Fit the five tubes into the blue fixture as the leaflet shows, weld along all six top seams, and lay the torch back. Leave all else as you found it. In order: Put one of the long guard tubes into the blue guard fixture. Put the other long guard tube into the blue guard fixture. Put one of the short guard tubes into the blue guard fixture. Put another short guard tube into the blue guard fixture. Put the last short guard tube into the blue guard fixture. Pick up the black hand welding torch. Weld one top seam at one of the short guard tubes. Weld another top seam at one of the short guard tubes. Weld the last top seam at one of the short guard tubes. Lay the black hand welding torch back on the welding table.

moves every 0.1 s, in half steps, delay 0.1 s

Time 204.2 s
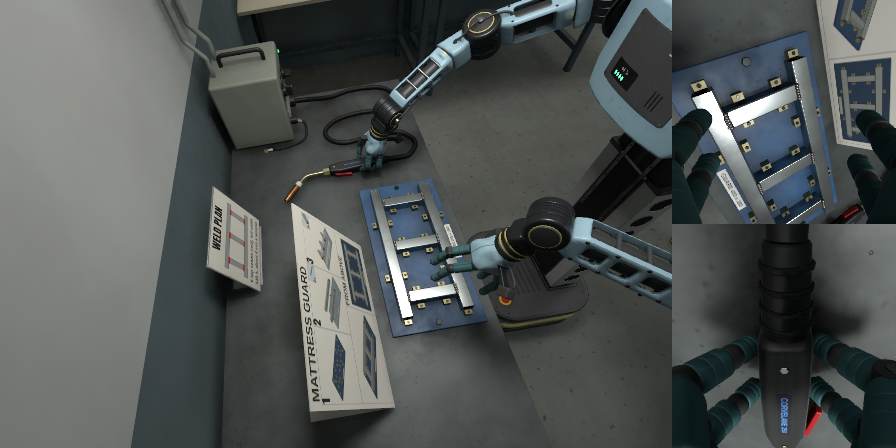C556 R505710450470595504519510402032t518478631i519526631m481525631r481476630e585625477 L550668326458591501410458513100t519558631i519442631m481442631r481558631e641623289

Rt500489500i500510500m500510500r500490500
Rt500478500i500522500m500518500r500480500 L501498502
Rt500483500i500524500m500515500r500483500
Rt500491500i500523499r500490500
Ri500518498
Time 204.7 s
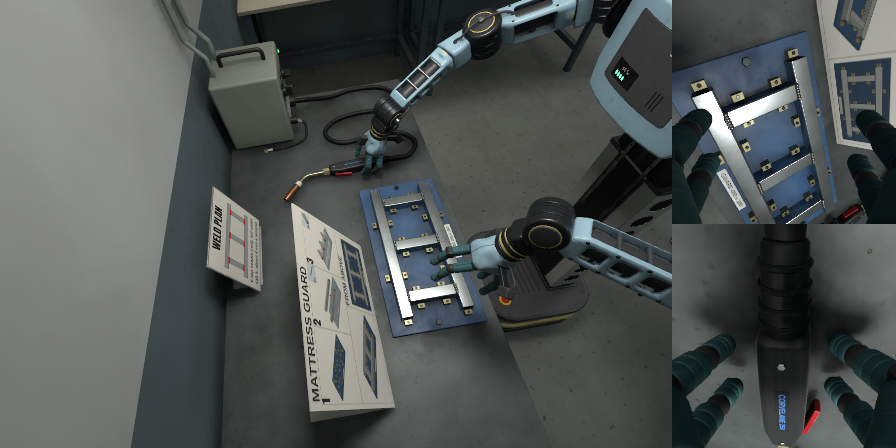C556 R505709449469595504519511402068t518457631i519541631m481541632r481458631e585625477 L550668326458591501410458513100t519558631i519442631m481442631r481558631e641623289

Ri500513498
Ri500508499
Ri500503500
Ri500500501
Ri500498502
R504486502i500496502
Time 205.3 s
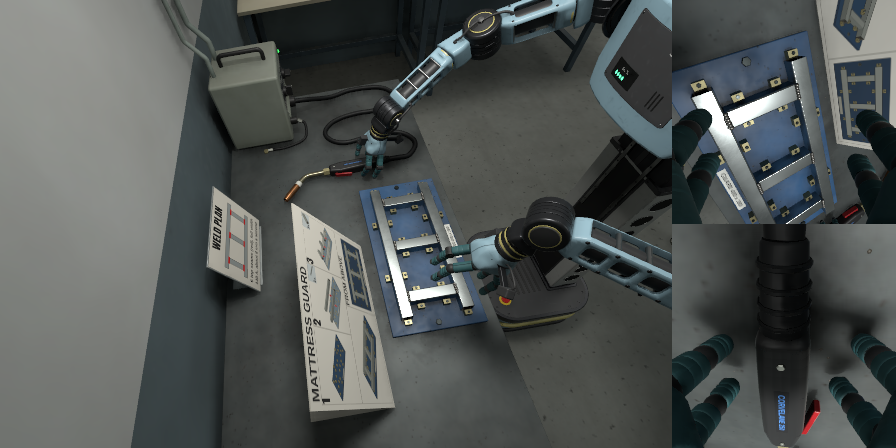C556 R505709449469595504519510402081t518457631i519554630m481543631r481457631e585625477 L549668326458591501410458513100t519558631i519442631m481442631r481558631e641623289

R504460502i500494502
R511428505i500492501
R526404505i500492500
R539394509e507434574
R544396510e508436566
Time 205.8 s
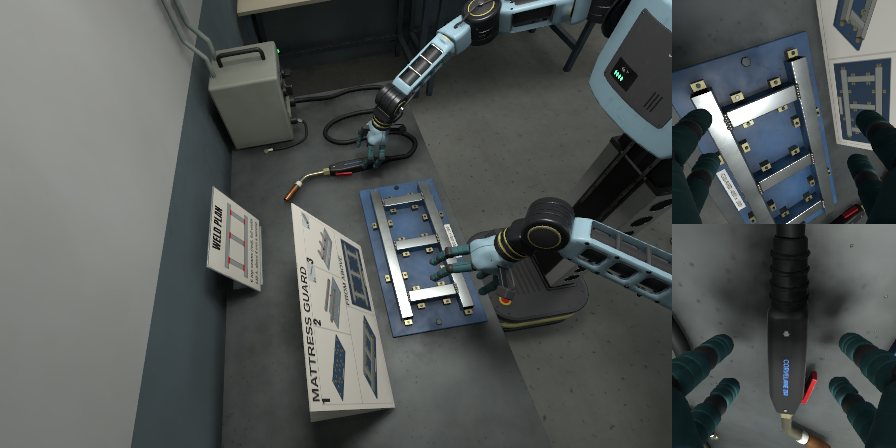C556 R508695450469595505519511402072t518457631i519545631m481543631r481457631e585616488 L549668326458591501410458513100t519558631i519442631m481442631r481558631e641623289

R536418508
R522452506
hold
hold
hold
